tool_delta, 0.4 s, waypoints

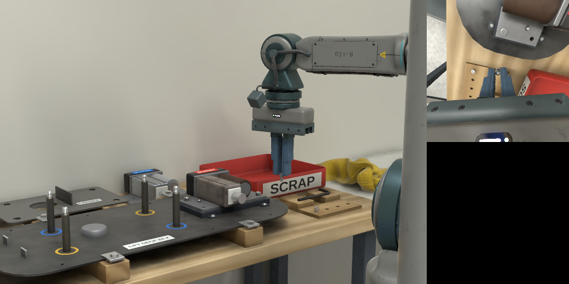R 131 303 1309, 0 100 0, -83 0 56, 9. Camera 1192, 0 19 98, 100 0 0

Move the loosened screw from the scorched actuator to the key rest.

R463449503500500602491
